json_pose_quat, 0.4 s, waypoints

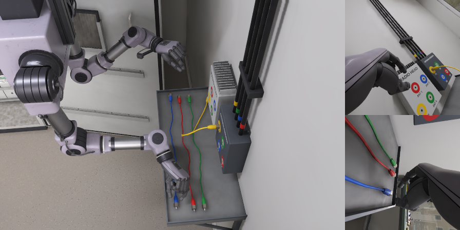R 423 -389 51, -23 -72 -66, 88 -44 17, 15, tips 15 26 124, 22 67 126, 5 44 74, -11 40 66, -27 38 59. L 491 60 276, 58 -60 -55, -34 43 -83, 13, tips 15 -27 125, 22 -66 125, 5 -44 74, -11 -40 66, -27 -37 60. Base. Camera 379 -912 1211, 4 62 -79, 100 -9 -1
{"right": {"position": [0.423, -0.389, 0.051], "rotation": [0.279, 0.791, 0.451, -0.304], "gripper": 0.015, "thumb": [0.015, 0.026, 0.124], "index": [0.022, 0.067, 0.126], "middle": [0.005, 0.044, 0.074], "ring": [-0.011, 0.040, 0.066], "little": [-0.027, 0.038, 0.059]}, "left": {"position": [0.491, 0.060, 0.276], "rotation": [0.189, -0.308, 0.825, -0.435], "gripper": 0.013, "thumb": [0.015, -0.027, 0.125], "index": [0.022, -0.066, 0.125], "middle": [0.005, -0.044, 0.074], "ring": [-0.011, -0.040, 0.066], "little": [-0.027, -0.037, 0.060]}, "base": [0.000, 0.000, 0.000]}

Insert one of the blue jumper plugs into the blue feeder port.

{"right": {"position": [0.424, -0.388, 0.018], "rotation": [0.272, 0.797, 0.446, -0.302], "gripper": 0.009, "thumb": [0.015, 0.031, 0.124], "index": [0.021, 0.062, 0.126], "ring": [-0.012, 0.040, 0.066]}, "left": {"little": [-0.027, -0.037, 0.059]}}
